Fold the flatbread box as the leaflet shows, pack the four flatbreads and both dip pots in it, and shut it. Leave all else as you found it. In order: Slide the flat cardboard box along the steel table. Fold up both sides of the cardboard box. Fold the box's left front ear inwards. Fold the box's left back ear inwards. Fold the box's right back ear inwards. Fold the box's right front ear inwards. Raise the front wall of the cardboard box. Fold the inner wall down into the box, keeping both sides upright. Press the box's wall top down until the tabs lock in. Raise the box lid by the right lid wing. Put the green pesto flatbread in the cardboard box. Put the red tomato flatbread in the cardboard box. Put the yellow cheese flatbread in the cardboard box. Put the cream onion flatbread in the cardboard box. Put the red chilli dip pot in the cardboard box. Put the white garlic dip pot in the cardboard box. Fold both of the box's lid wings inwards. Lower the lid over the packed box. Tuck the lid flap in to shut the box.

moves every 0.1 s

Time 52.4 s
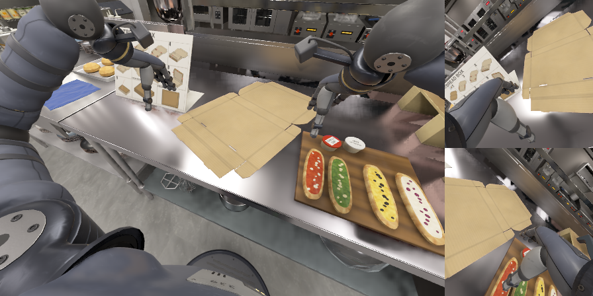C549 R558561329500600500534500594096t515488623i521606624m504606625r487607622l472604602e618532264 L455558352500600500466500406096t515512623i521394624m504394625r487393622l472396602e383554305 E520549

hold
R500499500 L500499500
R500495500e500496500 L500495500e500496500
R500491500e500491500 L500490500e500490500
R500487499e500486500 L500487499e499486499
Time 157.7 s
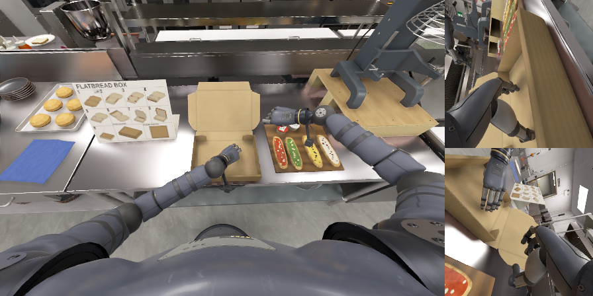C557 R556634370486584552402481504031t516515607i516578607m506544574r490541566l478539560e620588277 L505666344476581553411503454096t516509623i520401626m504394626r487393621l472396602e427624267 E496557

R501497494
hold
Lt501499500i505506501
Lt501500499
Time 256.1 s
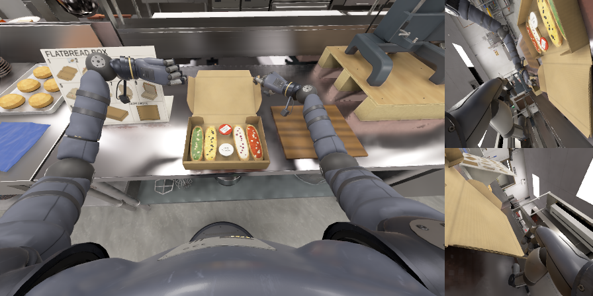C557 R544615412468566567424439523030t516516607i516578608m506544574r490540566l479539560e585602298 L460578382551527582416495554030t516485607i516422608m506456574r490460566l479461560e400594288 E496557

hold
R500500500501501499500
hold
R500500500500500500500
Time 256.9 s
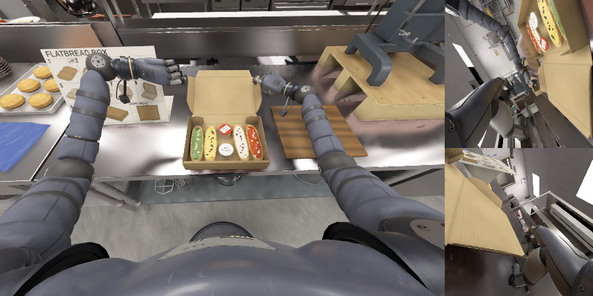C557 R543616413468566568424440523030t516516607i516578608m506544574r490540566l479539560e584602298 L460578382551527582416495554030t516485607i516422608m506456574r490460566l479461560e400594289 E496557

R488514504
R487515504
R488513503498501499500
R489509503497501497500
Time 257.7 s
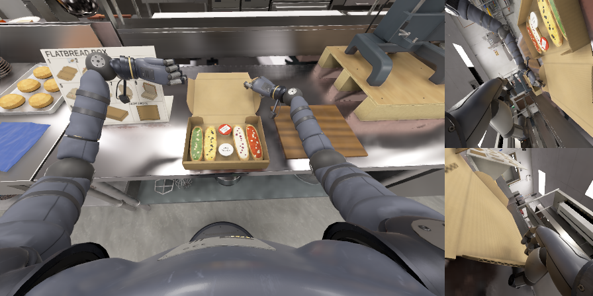C557 R535622415473568568420445524030t516516607i516578608m506544574r490540566l479539560e578602301 L460578382551527582416495554030t516485607i516422608m506456574r490460566l479461560e400594289 E496557

R498482499510497499500
R499476498512496500500
R499474498514495499500
R499474497514495499500e502501498
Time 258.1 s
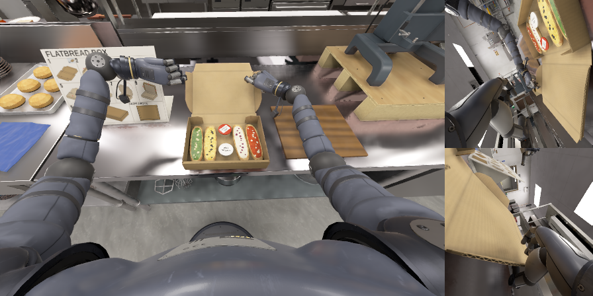C557 R535613415470556577419443510030t516516607i516578608m506544574r490540566l479539560e578604299 L460578382551527582416495554030t516485607i516422608m506456574r490460566l479461560e400594289 E496557

R499474495514496499500e504502497
R499474493514496499500
R500473490515495498500
R500472487515495497500
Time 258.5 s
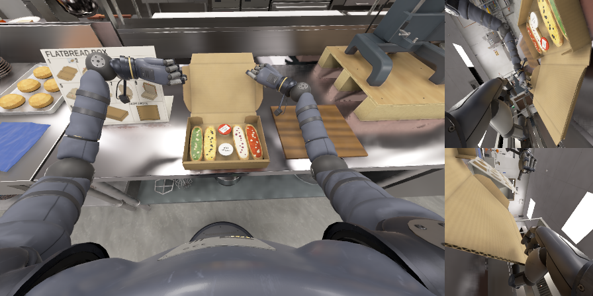C557 R534599411465537586417445490030t516515607i516578608m506544574r490540566l479539560e580605297 L460578382551527582416495554030t516485607i516422608m506456574r490460566l479461560e400594289 E496557

R500474485514496497500
R500474485514497498500t500500499
R499475482515497497500
R499475479515497496500
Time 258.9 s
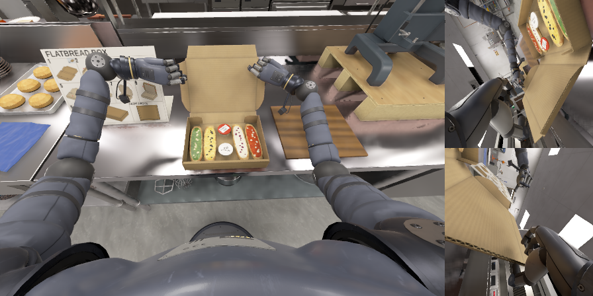C557 R534587404462519591415454474030t516516607i516578608m506544574r490540566l479539560e581608294 L460578382551527582416495554030t516485607i516422608m506456574r490460566l479461560e400594289 E496557

R500477477515497496500
R500478476515497497500
R500482480512498497500
R499487485508498498500e506502493
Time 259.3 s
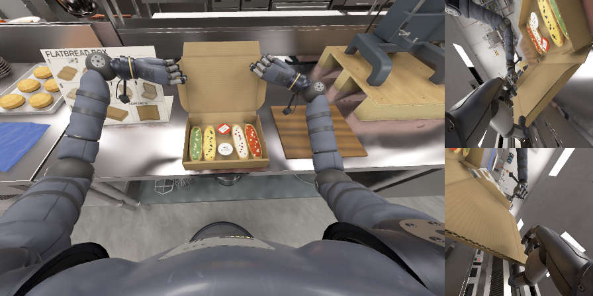C557 R534578394460503591414464463030t516516607i516578608m506544574r490540566l479539560e583612289 L460578382551527582416495554030t516485607i516422608m506456574r490460566l479461560e400594289 E496557

R500493492504499499500
R500498497t499499500
hold
hold
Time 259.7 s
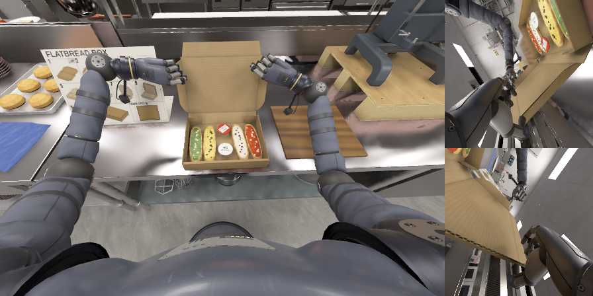C557 R534577393459501591414465462031t516515607i516578608m506544574r490540566l479539560e585612287 L460578382551527582416495554030t516485607i516422608m506456574r490460566l479461560e400594289 E496557

L501501505499499500500
L502502511497499500500
L504502514496498500500
L504502513496497500500
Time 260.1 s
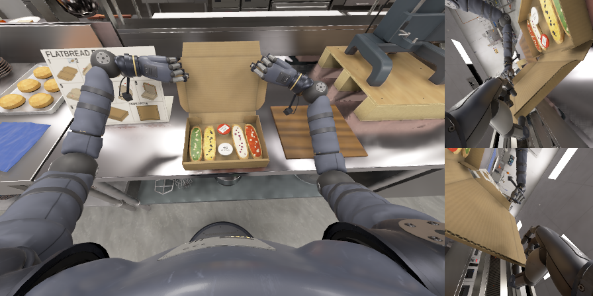C557 R534577393459501591414465462031t516515607i516578608m506544574r490540566l479539560e584612287 L461579387549531582415497552030t516485607i516422608m506456574r490460566l479461560e402592291 E496557

Rt500501499 L505501509498497501500
L506501505500497501500
L506501503501496501500
R499500500500500499500 L506501502501494502500
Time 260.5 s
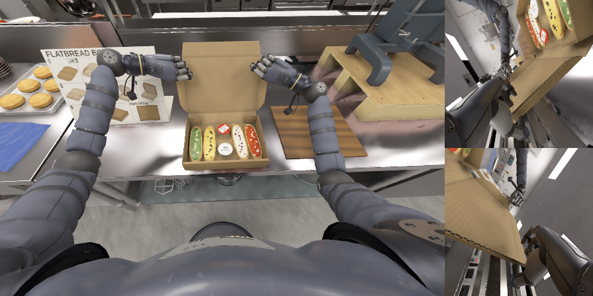C557 R534577393459501591414465462030t516516607i516578608m506544574r490540566l479539560e584612288 L463580389543532584412496547030t516485607i516422608m506456574r490460566l479461560e404592293 E496557

R497499501495504495500 L506501501501489504500
R496498501490509491500 L506501500500484505500
R495497500487512488500 L506499499499480504500
R494498500485514486500 L506497499498478504500
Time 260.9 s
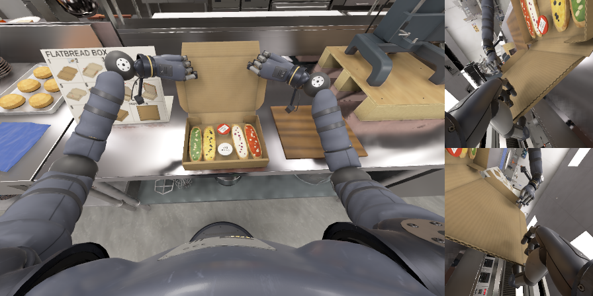C557 R533577394474521594405475480030t516516607i516578608m506544574r490540566l479539560e593607288 L465580390518535592403490523031t516485607i516422608m506456574r490460566l479461560e402593291 E496557

R494499500486514487500t500499500e516478512 L506497499497479502500t500499500
R495500500487513488500e501486514 L505497500495481500500
R496501499488512489500 L505498500494482499500
R496501498489511490500 L504498499494483499500t499498499
